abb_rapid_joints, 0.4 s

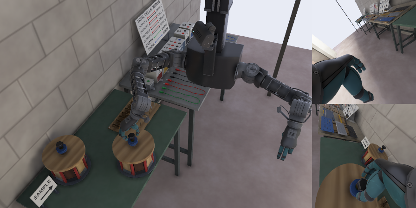R joints 111 26 -104 61 78 -92 82, 696 -254 244, -7 8 -99, 62 -78 -11, 49, tips 15 15 125, 24 79 126, 5 78 125, -10 40 66. L joints 66 70 -31 92 74 -92 9, 546 488 282, -3 2 -100, -100 4 3, 71, tips 15 -4 124, 24 -90 125, 6 -89 125, -10 -41 66. Torso joints 229. Base. Camera 1488 307 1434, -63 -32 -71, -39 92 -6
T_ROB_R: MoveAbsJ [111.0,26.2,-103.6,60.8,77.8,-92.4,82.2], vmax, fine, tool0;
T_ROB_R: g_MoveTo 48.8;
T_ROB_R: Set_thumb [14.8,14.7,124.8];
T_ROB_R: Set_index [23.5,78.8,125.5];
T_ROB_R: Set_middle [5.5,78.3,125.1];
T_ROB_R: Set_ring [-9.9,40.2,66.1];
T_ROB_L: MoveAbsJ [66.1,70.2,-30.9,92.0,73.9,-91.8,9.4], vmax, fine, tool0;
T_ROB_L: g_MoveTo 70.6;
T_ROB_L: Set_thumb [15.1,-3.9,124.4];
T_ROB_L: Set_index [23.8,-89.7,125.4];
T_ROB_L: Set_middle [6.3,-89.5,125.2];
T_ROB_L: Set_ring [-9.8,-40.6,66.1];
Set_torso [228.6];
Set_base [0.0,0.0,0.0];

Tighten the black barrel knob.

T_ROB_R: MoveAbsJ [108.4,36.9,-96.7,67.4,87.0,-74.1,30.8], vmax, fine, tool0;
T_ROB_R: g_MoveTo 46.1;
T_ROB_R: Set_thumb [14.4,16.0,124.5];
T_ROB_R: Set_index [23.5,76.7,125.0];
T_ROB_R: Set_middle [5.4,77.3,125.3];
T_ROB_L: MoveAbsJ [66.2,70.2,-30.9,92.0,73.8,-91.8,9.3], vmax, fine, tool0;
T_ROB_L: g_MoveTo 70.4;
T_ROB_L: Set_thumb [15.1,-3.8,124.4];
T_ROB_L: Set_index [23.8,-89.5,125.4];
T_ROB_L: Set_middle [5.5,-89.6,125.2];
T_ROB_L: Set_ring [-9.8,-40.3,65.4];
Set_base [0.0,0.1,0.0];
